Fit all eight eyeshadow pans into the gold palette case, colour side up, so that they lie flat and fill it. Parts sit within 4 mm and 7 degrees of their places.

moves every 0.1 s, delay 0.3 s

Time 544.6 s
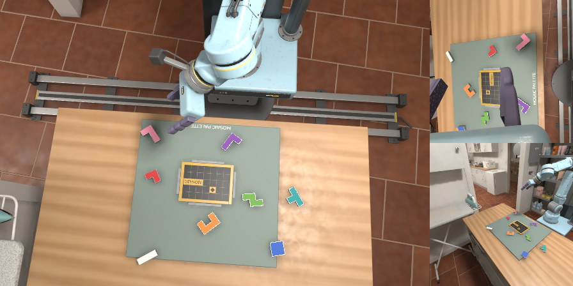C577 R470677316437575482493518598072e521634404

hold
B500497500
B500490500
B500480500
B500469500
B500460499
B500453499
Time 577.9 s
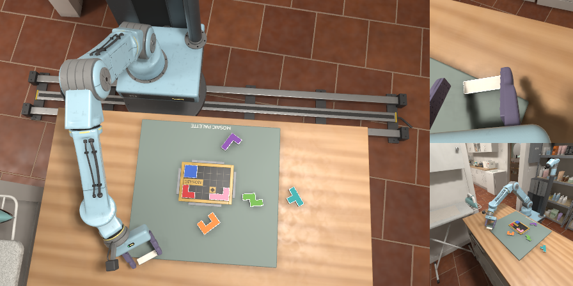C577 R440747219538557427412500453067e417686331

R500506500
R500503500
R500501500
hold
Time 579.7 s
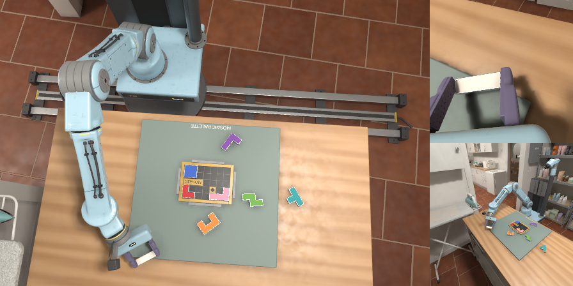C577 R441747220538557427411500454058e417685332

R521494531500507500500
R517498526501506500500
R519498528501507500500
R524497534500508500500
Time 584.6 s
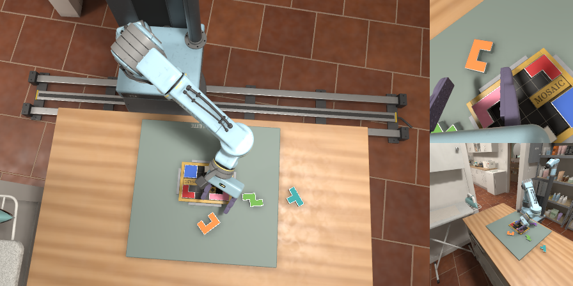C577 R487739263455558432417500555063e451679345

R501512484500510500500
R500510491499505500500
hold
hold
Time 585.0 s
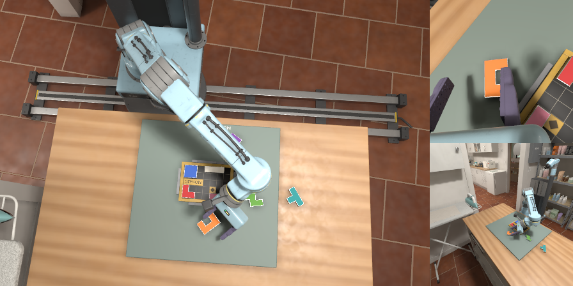C577 R488742250437558448436500577063e464694333

hold
hold
R500505499500501500464e499504496
R501509498e500507494
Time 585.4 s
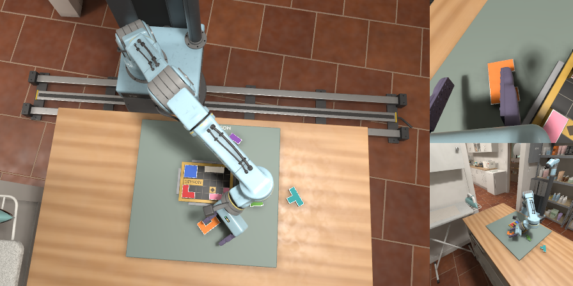C577 R488745248435558451440500580063e467698331

R501512498
R501510500
R500508500
R500506500
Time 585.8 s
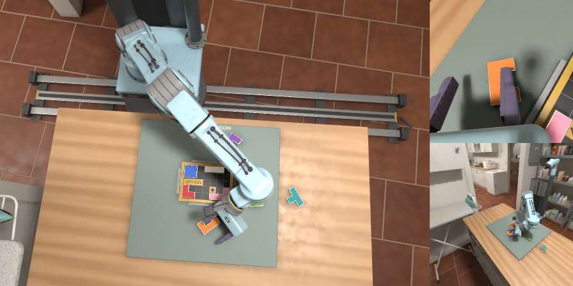C577 R488747247434558451440500580051e467700329

hold
hold
hold
R500500500500500500482
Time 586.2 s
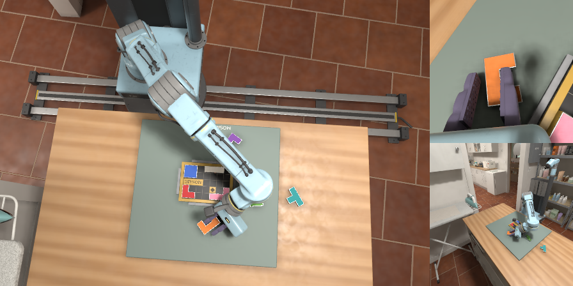C577 R489750247434558451440500580027e467701329

R500500499
hold
hold
hold
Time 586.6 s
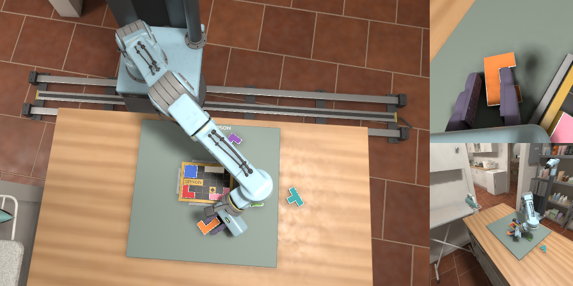C577 R489751247434558451440500580019e467701328

hold
R500496500
R500490500
R500484502500496500500
R501483504500489500500
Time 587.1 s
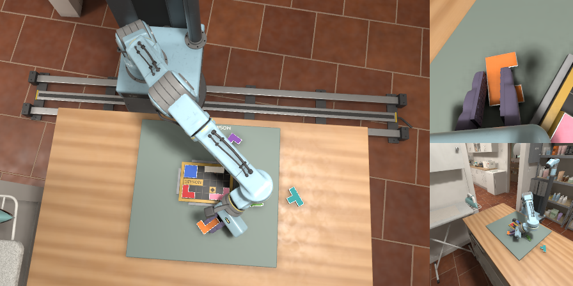C577 R489750247434558451440500580018e467701328

R501484506500482500500
R501488508500476500500
R502491510500473500500
R502493511500473500500e464472516
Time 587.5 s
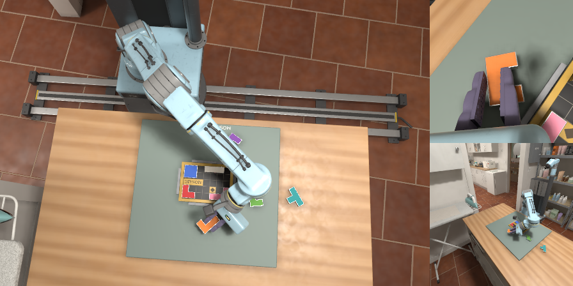C577 R489744248440557444432500573018e464696331

R502495510500473500500
R502496510500473500500
R503497510500473500500
R502497510501473500500
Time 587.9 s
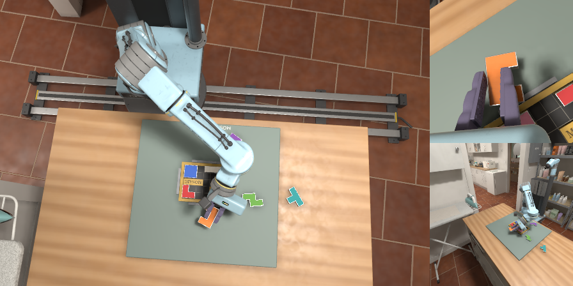C577 R490741253466557425409500541018e451683339

R502498510501473499500
R502498510500472499500
R502499510500473500500e473493510
R502500510500474500500
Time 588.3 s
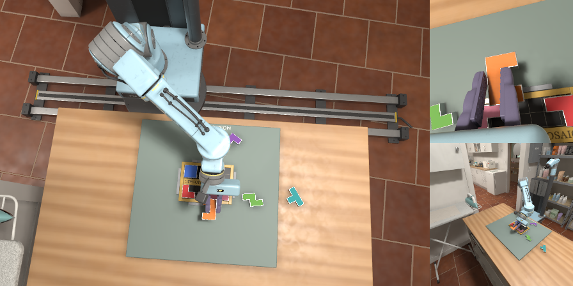C577 R491739258503558418400500496018e435673348

R501500509500473500500
R501499510500472500500
R502500510500473500500
R502501510500473500500
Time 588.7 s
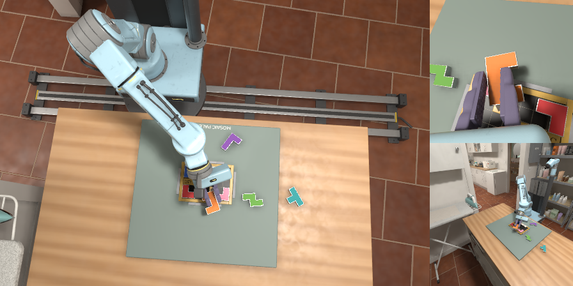C577 R492739263536557426410500456018e424671352

R502502509500472500500
R502502509500472500500
R501503509500473500500
R501504510500473500500
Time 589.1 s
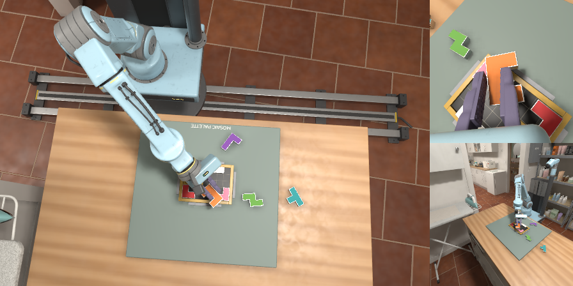C577 R493739268559558444432499427018e420670353

R500505509500474500500
R500506508501477500500
R500508506501481500500
R501509504500486500500
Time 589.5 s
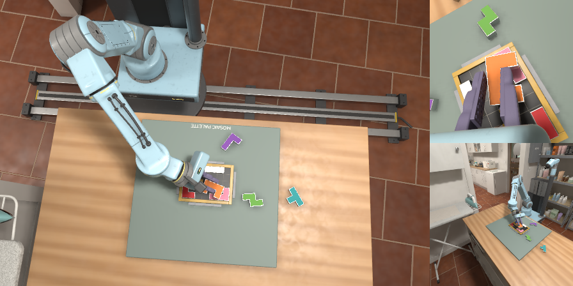C577 R494741273577558473467500406018e417673349

R501507502500491500500
R500503500
R500501499
hold
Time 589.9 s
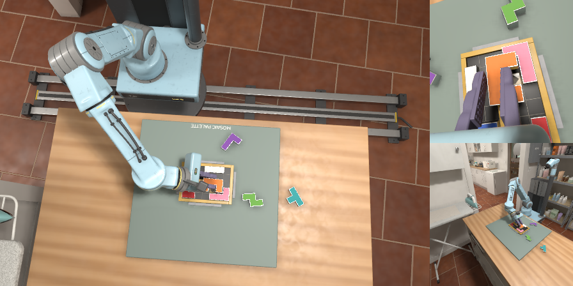C577 R494744276581558494492500400018e414678342

hold
R500501500501500500500
R500503500
R500504500501500500500
R500504500
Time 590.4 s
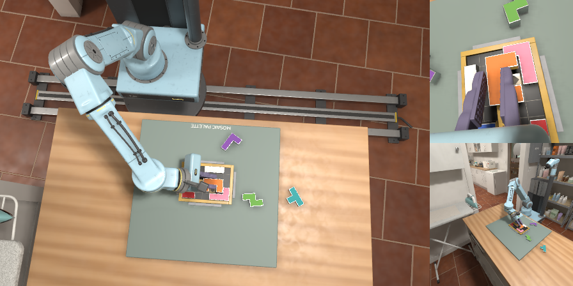C577 R494744276581558495494500400018e414679340

R500504500e496503496
R500505500
R499506500
R500506500
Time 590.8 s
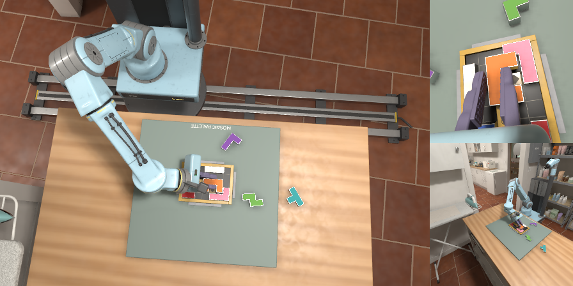C577 R494746276581558496494502400018e414679339

R500506499
R500505498
hold
hold
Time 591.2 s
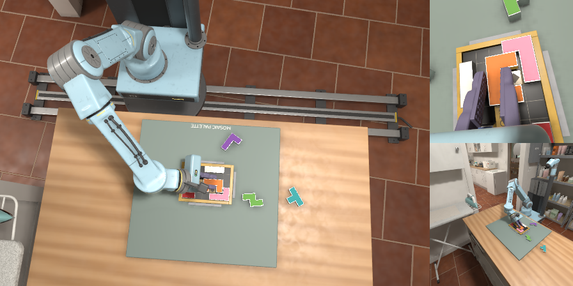C577 R494749276581558496494502400018e413681337

R500501500500500500510
R500501500500500500505
R500500499
hold
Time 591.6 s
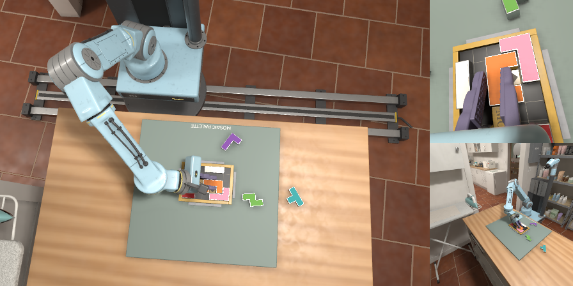C577 R494749275582558496494502400018e412681337

hold
R500498500
R500495500
R500489500
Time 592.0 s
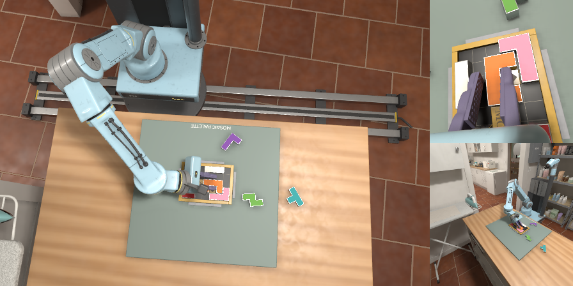C577 R494749275582558496494502400023e412682337

R500485500
R500489500
hold
hold
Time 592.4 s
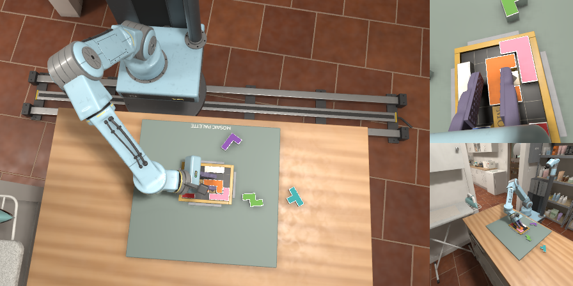C577 R494746275582558496494502400023e413680339

hold
R505493497500499500528
R513487494500498500500
R524487489500497500500
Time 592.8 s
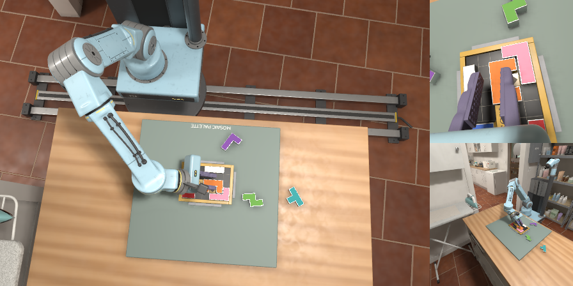C577 R494744275582558496494502400023e413680339

R533491484499496500500
R541496481499495500500
R543500480499494500500
R540505481499495499500
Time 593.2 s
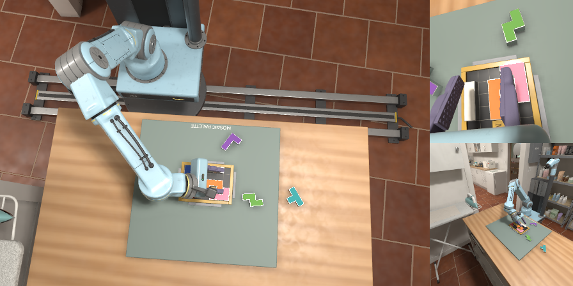C577 R502740271582558499498502400051e417681337

R534510484499496499500
R525513489499497500500
R514514494
R505507497500500499500
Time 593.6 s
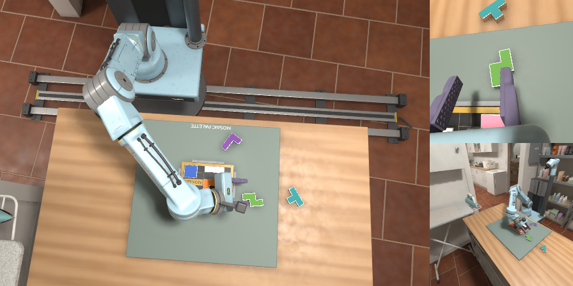C577 R519740263582557505506500400051e430691326

R501503499
R499500500500500500500
hold
hold
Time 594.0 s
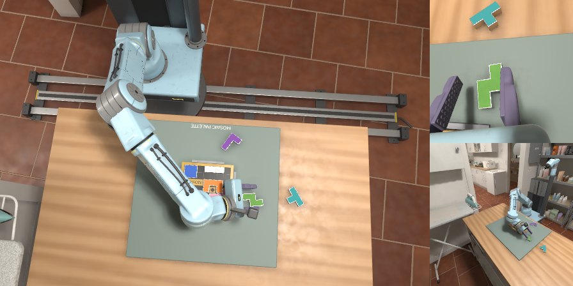C577 R525745260582557507508500400051e436697321

R500504500500500500496
R499509500
R499511500
R499511500e496505496
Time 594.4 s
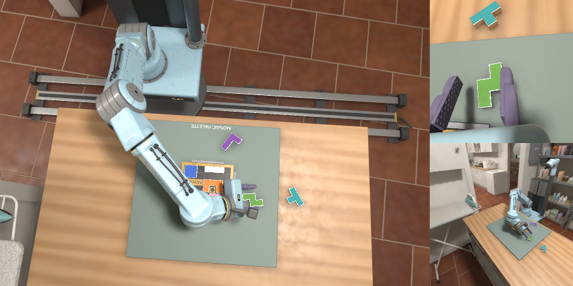C577 R525745260582557507508500400051e436697321

R500509500
R500506499
hold
hold
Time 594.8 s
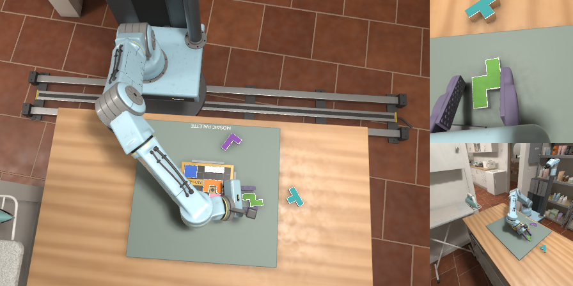C577 R525750260582557507508500400047e435699320

hold
R500500501500500500480
hold
hold
hold
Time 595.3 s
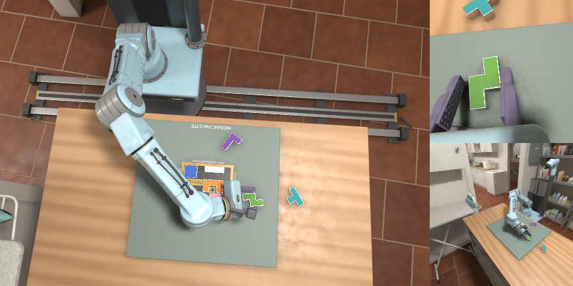C577 R525751260582557507508500400047e435699319

R500499500
R500493500
R498486501
R490480502500501500500
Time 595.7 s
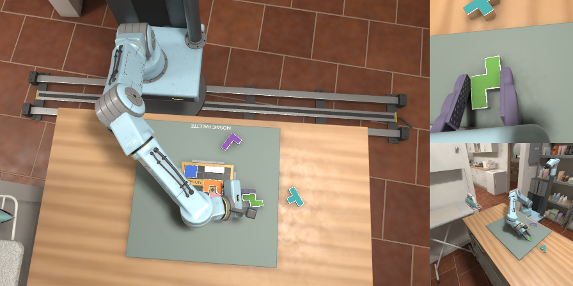C577 R525751261582557507508500400038e435699319

R479477503500503500500
R464480505500504500500
R453486507500504500500
R446493507500505500500
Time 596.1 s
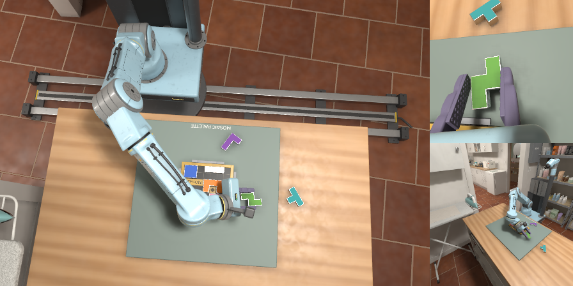C577 R522744261582557506507500400038e434696321

R447499507500505500500e464484519
R452504506500504500500
R458509505501503500500
R471511505501502500500
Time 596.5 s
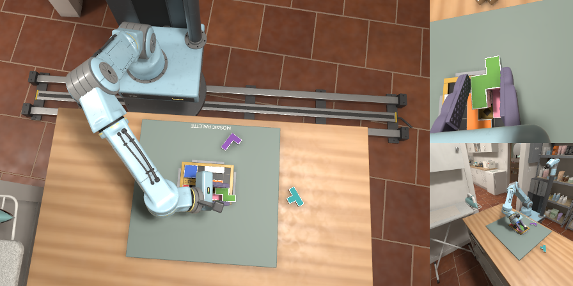C577 R501739264582557499499500400038e421686330

R481513503500502500500
R492509501
hold
hold
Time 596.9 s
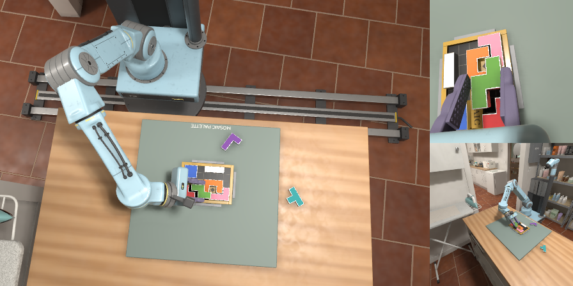C577 R485743266582557496495500400038e410683336

hold
R500502500501500500500
R500503499502500500500
R500504499
R500504500
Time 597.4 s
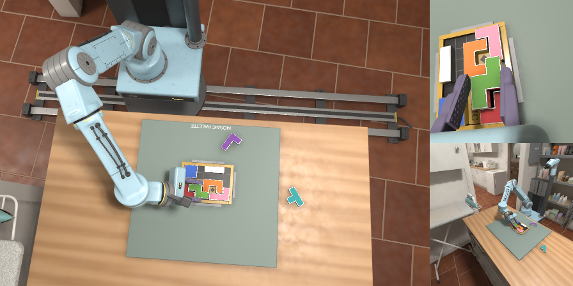C577 R484744266582557495494500400038e409683336

R500504500
R500505500
R500506500
R500507500
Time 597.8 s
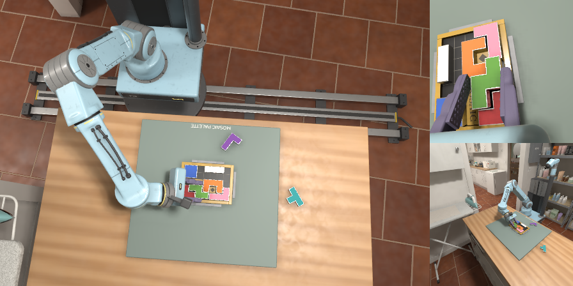C577 R484746266582557496494502400038e409684335

R500506500
R500504500
R500502500
hold
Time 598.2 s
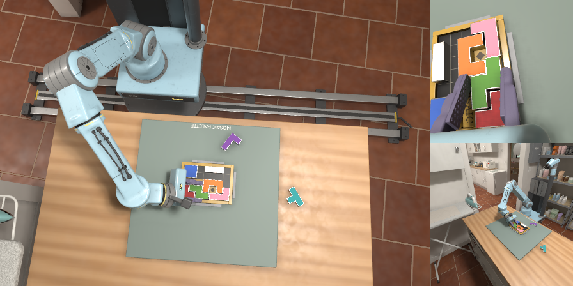C577 R484748266582557496494502400038e409685334

hold
R500501500500500500512
hold
hold
R500500500
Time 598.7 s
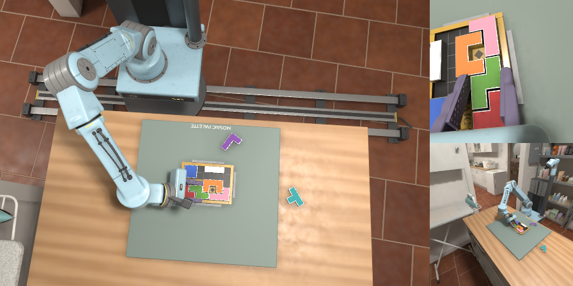C577 R484749266582557496494501400038e408685333

R500499500
R500497499
R502491499500501500500
R505484498500502499500
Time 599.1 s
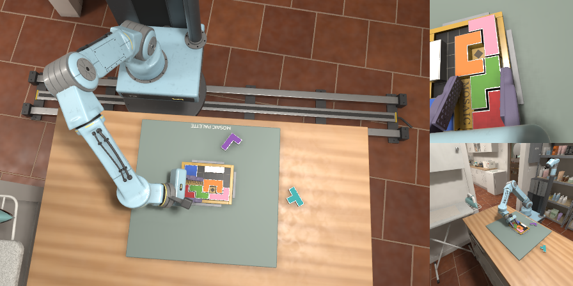C577 R484750266582557496494501400050e408685333

R516481494500505497500
R530484488499511495500
R543489486498515495500
R549491486498517495500
